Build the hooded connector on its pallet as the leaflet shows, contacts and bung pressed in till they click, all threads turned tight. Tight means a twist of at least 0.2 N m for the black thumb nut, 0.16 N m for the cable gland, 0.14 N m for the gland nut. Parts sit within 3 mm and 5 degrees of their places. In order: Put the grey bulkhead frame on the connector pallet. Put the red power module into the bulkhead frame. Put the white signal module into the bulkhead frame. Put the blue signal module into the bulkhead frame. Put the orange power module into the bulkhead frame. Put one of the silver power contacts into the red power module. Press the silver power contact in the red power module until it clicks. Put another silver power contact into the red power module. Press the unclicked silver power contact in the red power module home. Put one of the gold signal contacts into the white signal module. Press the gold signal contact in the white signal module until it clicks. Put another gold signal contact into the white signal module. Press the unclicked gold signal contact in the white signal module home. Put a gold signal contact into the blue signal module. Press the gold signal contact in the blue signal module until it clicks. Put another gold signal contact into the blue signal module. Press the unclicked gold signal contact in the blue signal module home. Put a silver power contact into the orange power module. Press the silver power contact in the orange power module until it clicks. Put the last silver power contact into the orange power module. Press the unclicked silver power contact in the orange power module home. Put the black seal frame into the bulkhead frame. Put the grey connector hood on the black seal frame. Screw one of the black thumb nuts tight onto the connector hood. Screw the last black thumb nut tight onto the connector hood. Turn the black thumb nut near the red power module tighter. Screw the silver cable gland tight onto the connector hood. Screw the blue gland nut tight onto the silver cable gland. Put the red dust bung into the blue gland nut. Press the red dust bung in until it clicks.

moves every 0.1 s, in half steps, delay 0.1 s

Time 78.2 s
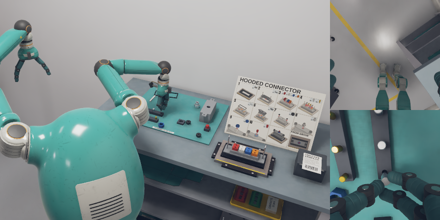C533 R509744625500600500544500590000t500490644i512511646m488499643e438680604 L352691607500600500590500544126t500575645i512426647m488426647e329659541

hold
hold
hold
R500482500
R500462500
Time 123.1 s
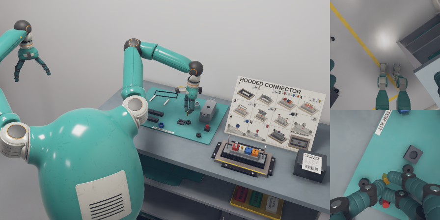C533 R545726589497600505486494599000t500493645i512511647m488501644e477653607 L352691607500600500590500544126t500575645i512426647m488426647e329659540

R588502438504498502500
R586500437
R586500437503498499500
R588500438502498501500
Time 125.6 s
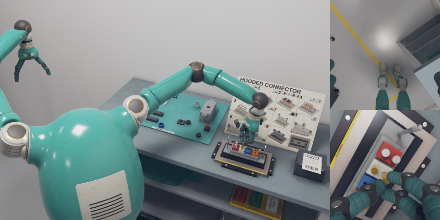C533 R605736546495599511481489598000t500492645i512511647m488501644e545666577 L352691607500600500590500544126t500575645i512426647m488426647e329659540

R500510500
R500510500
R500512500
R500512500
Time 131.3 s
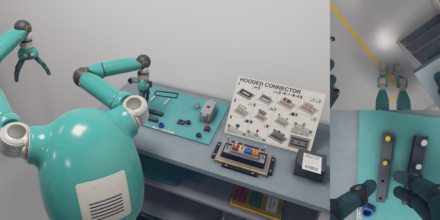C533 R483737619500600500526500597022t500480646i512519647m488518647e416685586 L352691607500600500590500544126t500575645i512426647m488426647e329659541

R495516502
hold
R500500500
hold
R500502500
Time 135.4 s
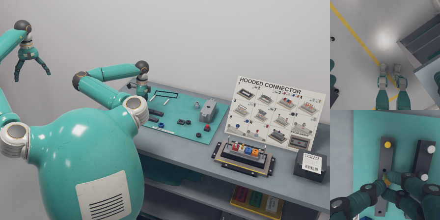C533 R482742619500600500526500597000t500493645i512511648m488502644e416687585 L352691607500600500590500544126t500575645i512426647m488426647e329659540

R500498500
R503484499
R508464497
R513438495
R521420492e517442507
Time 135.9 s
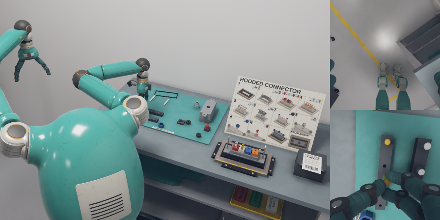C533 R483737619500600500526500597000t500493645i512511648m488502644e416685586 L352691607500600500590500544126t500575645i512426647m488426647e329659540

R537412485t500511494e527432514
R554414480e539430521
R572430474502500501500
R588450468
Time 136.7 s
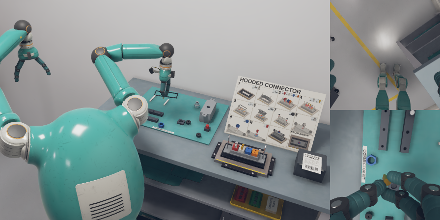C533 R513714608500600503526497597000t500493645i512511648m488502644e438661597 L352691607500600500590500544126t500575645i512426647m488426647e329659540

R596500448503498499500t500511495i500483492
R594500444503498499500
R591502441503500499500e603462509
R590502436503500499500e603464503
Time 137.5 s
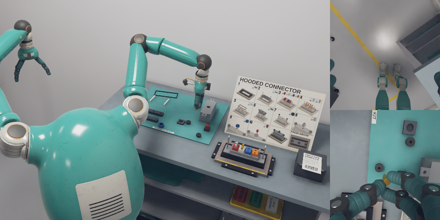C533 R555713580499600508525493597000t500493645i512511648m488501644e487645602 L352691607500600500590500544126t500575645i512426647m488426647e329659540

R588500431e609488469
R587500433503500499500
R587502433503500499500
R587502435503500499500
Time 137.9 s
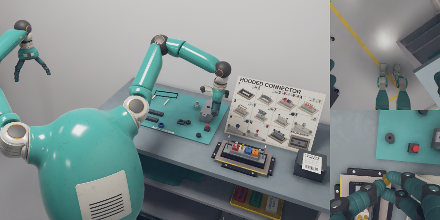C533 R574713565499600510525491596000t500493645i512511648m488501644e510644594 L352691607500600500590500544126t500575645i512426647m488426647e329659540

R587506435
R585514434503500499500e600546460
R582526435504500500500e597556457
R579538438
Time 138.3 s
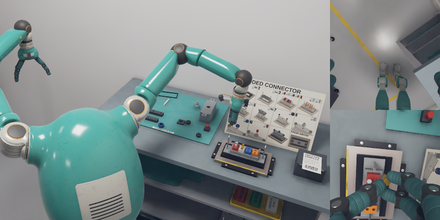C533 R592716551499599512525489596000t500493645i512511648m488501644e532653585 L352691607500600500590500544126t500575645i512426647m488426647e329659541

R570550447
R559558454503500499500e564560458
R545556465
R533548473
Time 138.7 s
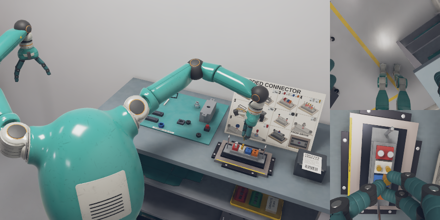C533 R605727541498599513525487596000t500493645i512511648m488501644e546665575 L352691607500600500590500544126t500575645i512426647m488426647e329659540

R522538483
R513524490501500498500
R506512496t500510496i500482492
hold
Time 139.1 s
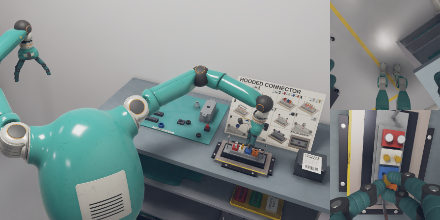C533 R609733538499599514525487596000t500493645i512510648m488501644e549668572 L352691607500600500590500544126t500575645i512426647m488426647e329659540

R500500500
hold
R500500500
R502502501498500499500
R502506501497500497500
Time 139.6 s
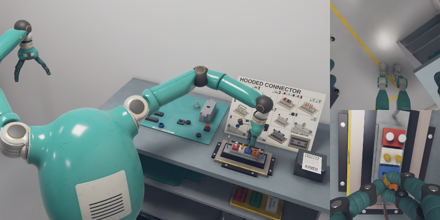C533 R609733538499599514525487596000t500492645i512510648m488501644e549669572 L352691607500600500590500544126t500575645i512426647m488426647e329659540

R501508503
R500508500
R498508499
R498510499
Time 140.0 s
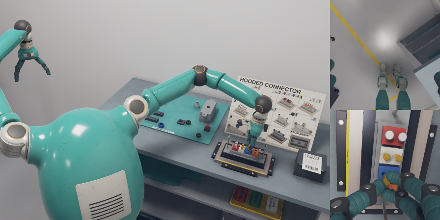C533 R609735538501599513524488596000t500492646i512510648m488501644e548668572 L352691607500600500590500544126t500575645i512426647m488426647e329659540

R500510500
R500510500
R500510500
R500512500
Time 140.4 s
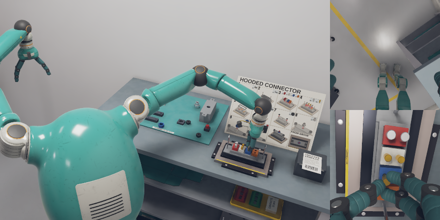C533 R609737538501599513524488596000t500492645i512510647m488501644e548668572 L352691607500600500590500544126t500575645i512426647m488426647e329659540

hold
hold
hold
R500502500t500506498i500491496m500499499
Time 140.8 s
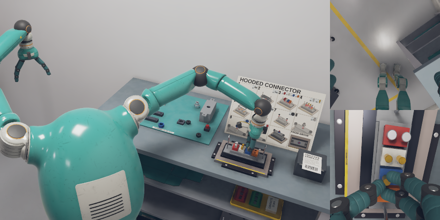C533 R609738538501599513524488596000t500492645i512510647m488501644e548669572 L352691607500600500590500544126t500575645i512426647m488426647e329659540

R502500501t500501500i500499500m500499500
Rt500498500i500501500m500502500
R500498500499500502500t500497500i500502500m500503500
R500488500493500501500t500496499i500503499m500504500
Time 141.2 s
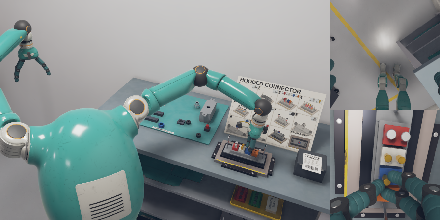C533 R609737538500599513524488596000t500490646i512512648m488503644e548669572 L352691607500600500590500544126t500575645i512426647m488426647e329659540

R501476503487500501500t500492500i500507499m500509501
R501472513483500499500t500492500m500511502
R501476524483500499500t500495500i500503499m500510502
R501488529t500498500m500507502
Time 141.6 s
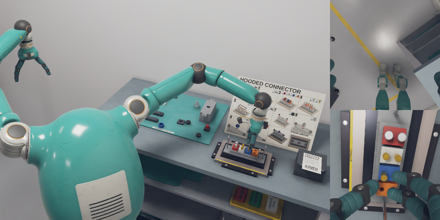C533 R609733540500600503524497597015t500483646i512518647m488512645e546666574 L352691607500600500590500544126t500575645i512426647m488426647e329659540

R501500524
R500508515
R499512506
R500514500m500501500
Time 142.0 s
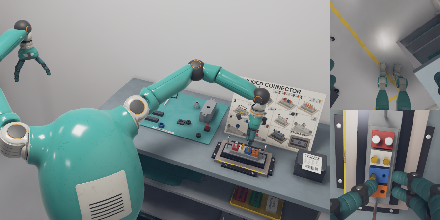C533 R609733544500600500525500597018t500482646i512517646m488516646e544664577 L352691607500600500590500544126t500575645i512426647m488426647e329659540

R501514498
R501512498
R499516497
R499518497500500500500
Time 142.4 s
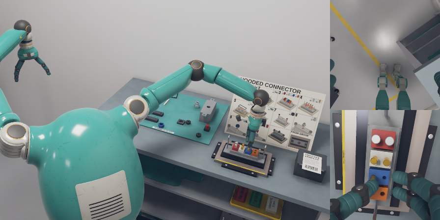C533 R609735544500600500525500597017t500484644i512517646m488517647e544664577 L351691607500600500590500544126t500575645i512426647m488426647e329659540

R500520496t500497501
Rt500496502
Rt500495502
R500510500
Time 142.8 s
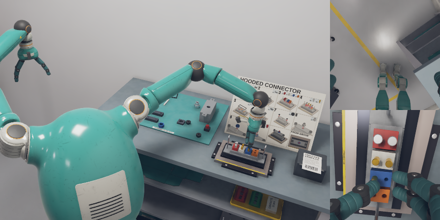C533 R609736543500600499524500597016t500485644i512517646m488517647e544664577 L351691607500600500590500544126t500575645i512426647m488426647e329659540

Rt500494503
R500508500t500493503
R500498500
R496486500t500491503i500501500m500501500
R481476509500498500500
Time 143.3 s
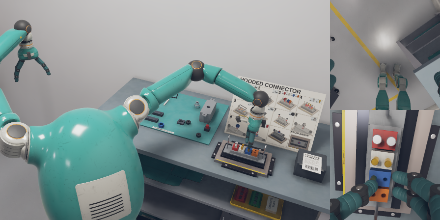C533 R609735543500600500524500597022t500479647i512518646m488517647e544664577 L352691607500600500590500544126t500575645i512426647m488426647e329659541

R463466525500496500500t500500499m500501500
R440456544500492500500t500503498
R424448555500490500500t500504498
R413450561500490500500
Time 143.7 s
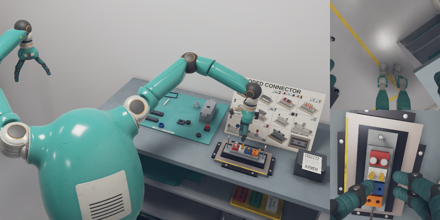C533 R599728550500600500520500598023t500479646i512518646m488518647e537658582 L352691607500600500590500544126t500575645i512426647m488426647e329659540

R407452565500490500500t500501500
R404458567499490502500
R402464571501490503500
R402472571501490503500
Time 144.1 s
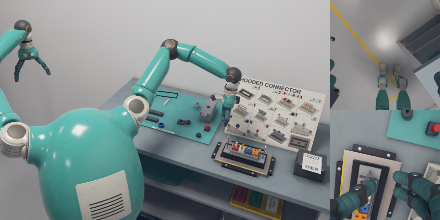C533 R579718564501600500513500599021t500480645i512518646m488518647e516647593 L352691607500600500590500544126t500575645i512426647m488426647e329659540

R400480570499490502500
R399488572499490502500e382490521
R397492573499488502500
R398496571501488503500
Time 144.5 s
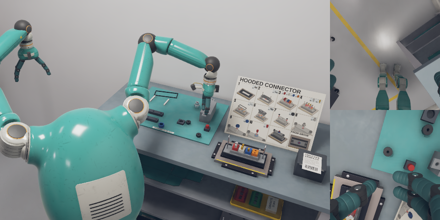C533 R558715580501600500505500600021t500480645i512518646m488518647e491644600 L352691607500600500590500544126t500575645i512426647m488426647e329659541

R398498571502490501500
R398500570502490501500e385516494
R397500567499488502500e392516484
R394498565499488502500e393520476
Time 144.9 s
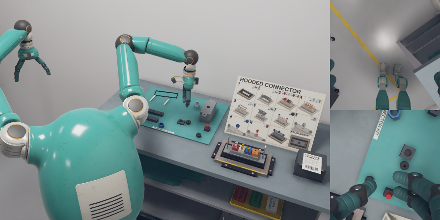C533 R536715595501600500497500600021t500480645i512518646m488518647e465647601 L352691607500600500590500544126t500575645i512426647m488426647e329659541

R393498563502490501500e399528472
R392498560502490501500e404530465
R389500555499488502500e406532460
R385508549499488502500e413534454
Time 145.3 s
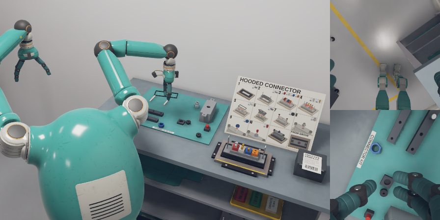C533 R509715610501600499487501599021t500480645i512518646m488518647e437655593 L352691607500600500590500544126t500575645i512426647m488426647e329659541

R387516545502490501500e421534451
R393538541502490501500e428550456 Le498506506
R400552540501490503500e440554463
R414570533499492502500e452556471
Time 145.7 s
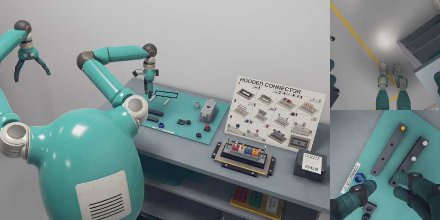C533 R486722619500600500480500598021t500480645i512518646m488518647e421665584 L352690607500600500590500544126t500575645i512426647m488426647e329659541

R432576527500494500500e464554478
R449566522502496501500
R461556514502496501500
R475542509
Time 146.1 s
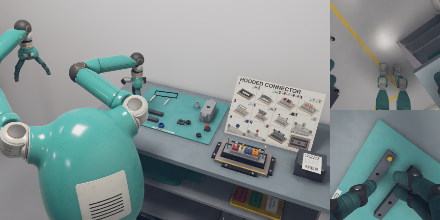C533 R474737624501600499476501597021t500480645i512518646m488518647e414675580 L352691607500600500590500544126t500575645i512426647m488426647e329659541

R484528506
R491514505
hold
R500500500
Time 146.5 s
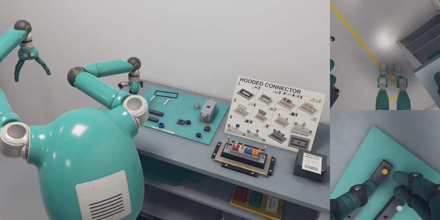C533 R472741625501600500476500597021t500480645i512518646m488518647e413678579 L352691607500600500590500544126t500575645i512426647m488426647e329659541

hold
R500502500
R500512500
R501522498
R499530497
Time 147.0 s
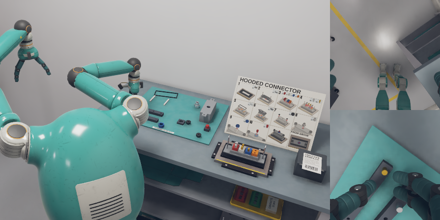C533 R472742625500600500476500597021t500480645i512518646m488518647e413679579 L352691607500600500590500544126t500575645i512426647m488426647e329659541

R498534499
R500530500
R500520500
R500510500
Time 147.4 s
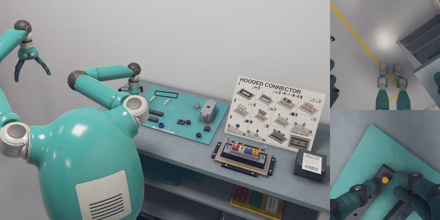C533 R472749624500600500476500597021t500480645i512518646m488518647e412683580 L352691607500600500590500544126t500575645i512426647m488426647e329659541

hold
hold
Rt500505500i500496500m500495500
hold
Rt500505500i500496500m500495500
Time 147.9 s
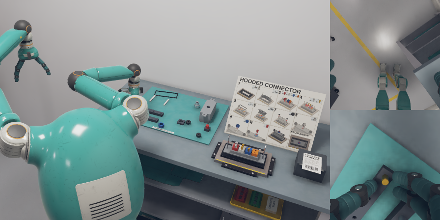C533 R472750624500600500476500597015t500483645i512516646m488515647e412684580 L352691607500600500590500544126t500575645i512426647m488426647e329659541

Rt500505500i500496500m500495500
Rt500505500i500496500m500495500
Rt500505500i500496500m500495500
Rt500505500i500495500m500495500
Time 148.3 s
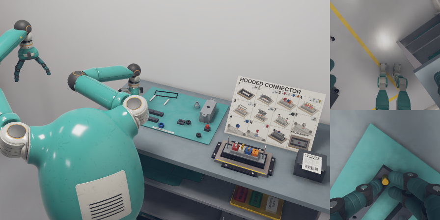C533 R472749624500600500476500597005t500489645i512512647m488510647e412684580 L352691607500600500590500544126t500575645i512426647m488426647e329659541

Rt500501500i500500501m500495500
Rt500503499i500498499m500498499
Rt500508496i500494497m500496497
Rt500512494i500489495m500493496
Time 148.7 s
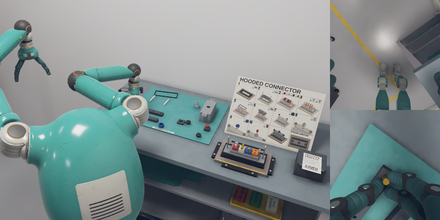C533 R472749624500600500476500597001t500490646i512512647m488506646e412683580 L352691607500600500590500544126t500575645i512426647m488426647e329659541

Rt500512494i500489495m500493497
Ri500488495m500494498
hold
Ri500487495
Rt500511495
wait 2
R500494500
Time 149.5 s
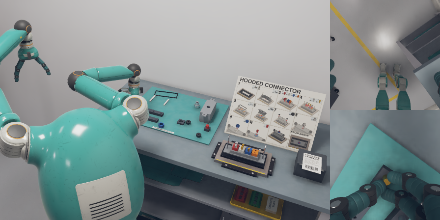C533 R472750624500600500476500597000t500493644i512511647m488501644e412684580 L352691607500600500590500544126t500575645i512426647m488426647e329659541

R500488500
R500482500
R500476500
R500474500e504478500
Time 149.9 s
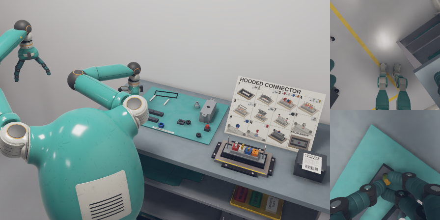C533 R472746624500600500476500597000t500493644i512511647m488501644e412682580 L352691607500600500590500544126t500575645i512426647m488426647e329659541

R502476501
R502486501
R500494500
hold
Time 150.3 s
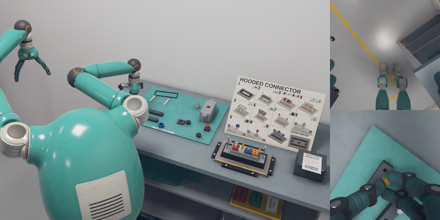C533 R472742625500600500476500597000t500493644i512511647m488501644e413679579 L352691607500600500590500544126t500575645i512426647m488426647e329659541

hold
R500482500
R503462499
R516440494
R534428486501498503500i500486494
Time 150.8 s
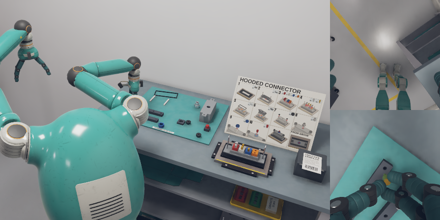C533 R472739624500600500476500597000t500493644i512511647m488501644e413677579 L352691607500600500590500544126t500575645i512426647m488426647e329659541

R562440477e532446522
R588462468e543450536
R600484465502500501500
R603496462
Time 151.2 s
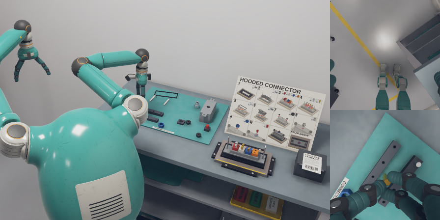C533 R487726619499600501475499597000t500493644i512511647m488501644e423664586 L352691607500600500590500544126t500575645i512426647m488426647e329659541

R603500462
R604500460502500501500e583470555
R604500460e590466549
R601502456502498501500e594470545
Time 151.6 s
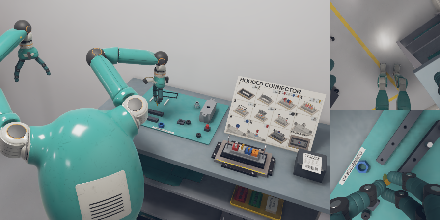C533 R506726611498600502475497597000t500493644i512511647m488501644e435660595 L352691607500600500590500544126t500575645i512426647m488426647e329659541

R599502451503498499500e600474536
R597502446503500499500t500510496e602470526
R596500443e606476522
R593500440502500501500
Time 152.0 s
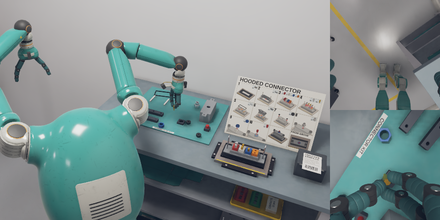C533 R530726599497600504474495597000t500493645i512511647m488501644e463652604 L352691607500600500590500544126t500575645i512426647m488426647e329660541

R592500437
R591502435502500501500i500485493m500496498
R592500437
R590500438502498501500
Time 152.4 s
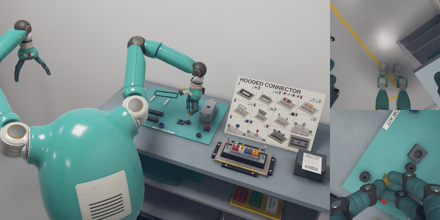C533 R548726587496600506474493596000t500493645i512511647m488501644e481649605 L352691607500600500590500544126t500575645i512426647m488426647e329659541

R590502436
R592502437503500499500e607500470
R592502437503500499500e603504462
R590500436502500501500
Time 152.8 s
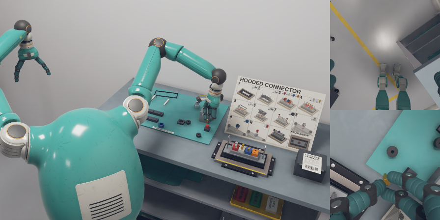C533 R568726574495600507473492596000t500493645i512511646m488501644e505649600 L352691607500600500590500544126t500575645i512426647m488426647e329659541

R590502436
R591500439503500499500
R592502437503500499500
R590502438502500501500
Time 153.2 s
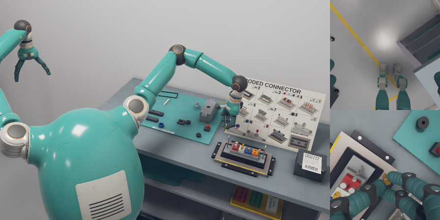C533 R590726558494599509473490596000t500493645i512511646m488501644e532656587 L352691607500600500590500544126t500575645i512426647m488426647e329659541

R584506440502500501500
R578510444
R562520457503498499500
R544528469
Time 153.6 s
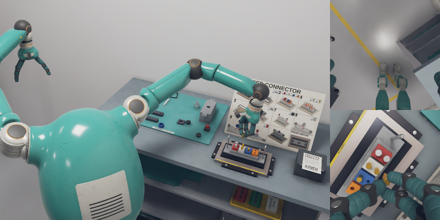C533 R607727546493599510473489596000t500493645i512511646m488501644e547667574 L352691607500600500590500544126t500575645i512426647m488426647e329659541

R524530484
R509526495
R502516501
hold
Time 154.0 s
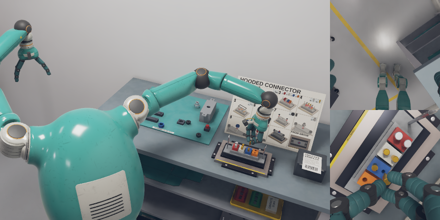C533 R612732543493599511472488595000t500493645i512511646m488501644e550671571 L352691607500600500590500544126t500575645i512426647m488426647e329659541

hold
hold
R500502500499500497500
R498506499496502494500
R498508499495502496500
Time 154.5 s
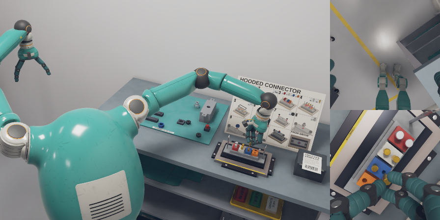C533 R612733543494599511472488595000t500493645i512511646m488501644e549670571 L352691607500600500590500544126t500575645i512426647m488426647e329659541

R500508500
R500510500
R500510500
R500508500
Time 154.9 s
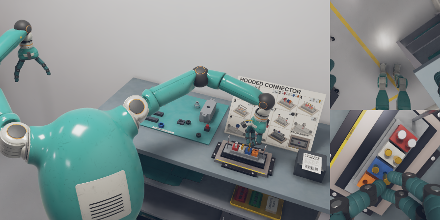C533 R612735543496600509473491596000t500493645i512511646m488501644e549669572 L352691607500600500590500544126t500575645i512426647m488426647e329659541

R500508500
R500510500
R500512500
R500512500
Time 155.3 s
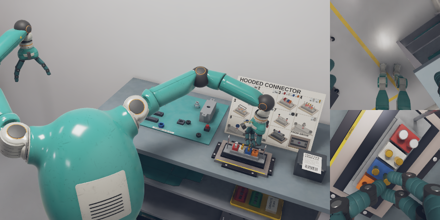C533 R612737543496600509473491596000t500493645i512511646m488501644e549670572 L352691607500600500590500544126t500575645i512426647m488426647e329659541

hold
hold
hold
R500502500t500505498i500492497m500498499
